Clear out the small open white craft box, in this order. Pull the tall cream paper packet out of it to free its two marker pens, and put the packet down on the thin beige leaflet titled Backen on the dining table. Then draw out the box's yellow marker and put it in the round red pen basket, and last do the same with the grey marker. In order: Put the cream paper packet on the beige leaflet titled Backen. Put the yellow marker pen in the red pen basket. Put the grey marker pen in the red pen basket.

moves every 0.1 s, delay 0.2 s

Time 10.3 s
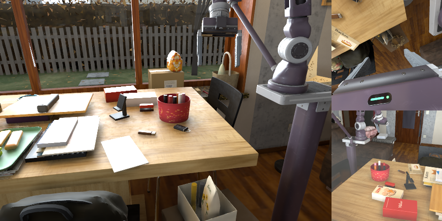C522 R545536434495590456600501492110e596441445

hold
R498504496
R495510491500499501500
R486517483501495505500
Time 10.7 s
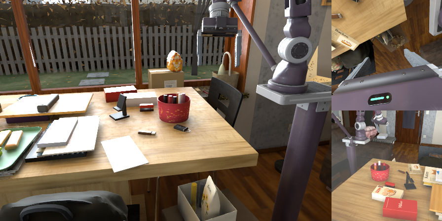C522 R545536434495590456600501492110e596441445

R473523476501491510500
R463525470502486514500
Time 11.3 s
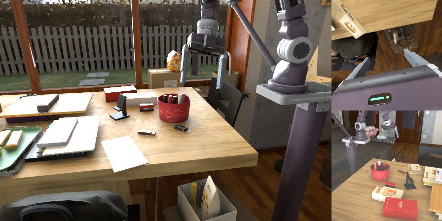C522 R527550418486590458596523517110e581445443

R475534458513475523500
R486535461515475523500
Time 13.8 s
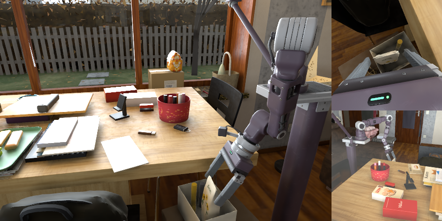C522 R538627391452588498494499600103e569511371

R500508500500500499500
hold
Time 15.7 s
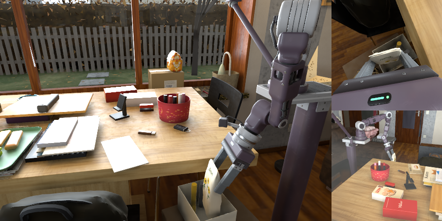C522 R538615390453588497494500600076e570498374

R491446503500488501500
R484448505500484500500
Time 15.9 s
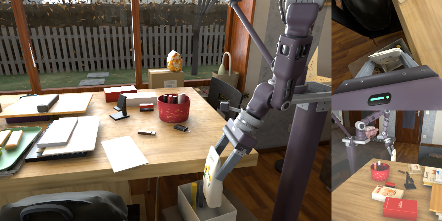C522 R538606390453588497493500600076e574485377

R475453510500484500500
R467458514500487501500
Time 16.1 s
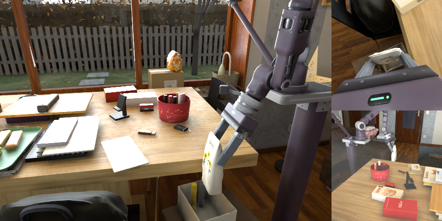C522 R536591391453588492484500599076e577473385

R460466517500491501500
R456472520500494501500
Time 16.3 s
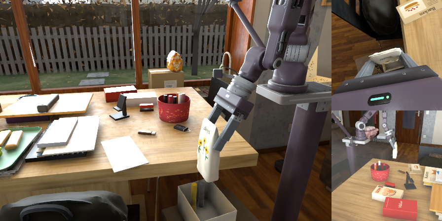C522 R532581393455588486472501596076e577463396

R452479523
R451485524500502502500
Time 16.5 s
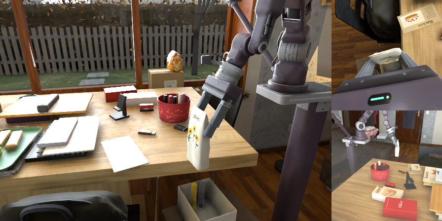C522 R524574396456588483465501594076e575457406

R449491525500506501500
R448495526500509501500
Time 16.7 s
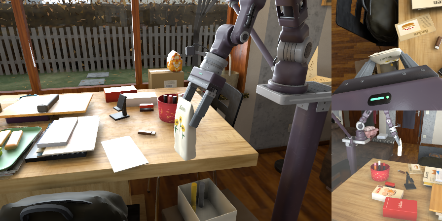C522 R513569401457588482462501593076e571455414

R449497526500513501500
R449499526500516501500
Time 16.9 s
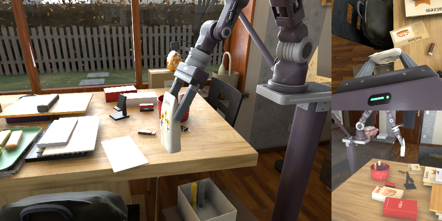C522 R503567407456588483466501594076e567456419

R452502524500518501500
R456505522501519502500
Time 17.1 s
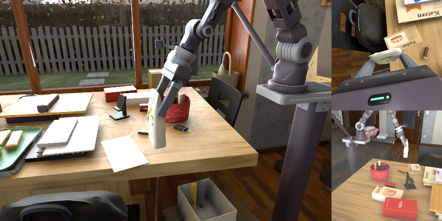C522 R492566412455588487474501597076e561459421

R459509521501520502500
R462515519500519501500
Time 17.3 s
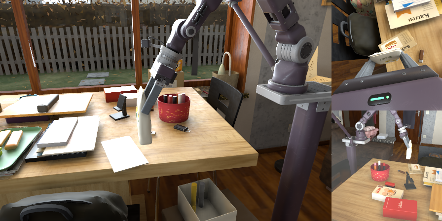C522 R481566418454588493486501599076e556463420

R468523515500514501500
R476529511500509501500
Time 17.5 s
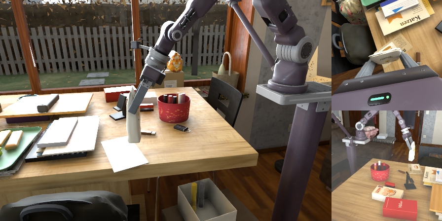C522 R472568423453588501501500600076e552469417

R486526506500505501500
R495519501
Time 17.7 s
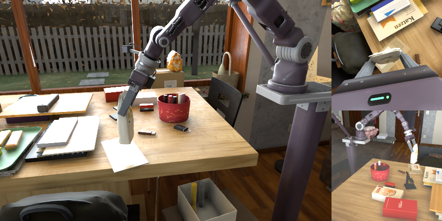C522 R465572427453588506512500599076e546477415

R499511498
hold
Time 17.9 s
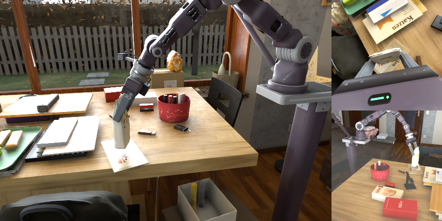C522 R462578429453588508516500599076e543483414

hold
hold
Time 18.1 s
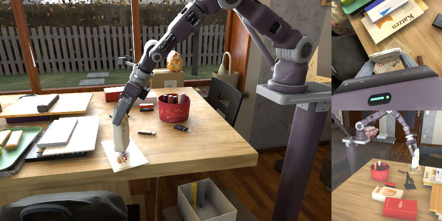C522 R462581429453588508516500599076e542484414

hold
hold
R500501500
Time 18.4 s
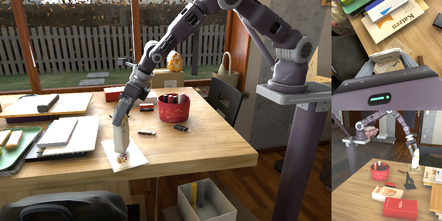C522 R462581428453588508516500599076e542485414

R500503500
R500504500
R500504500
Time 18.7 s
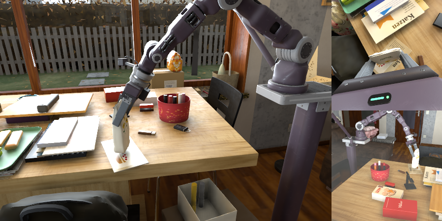C522 R462581428453588508516500599076e542485414

R500505500
R500505500
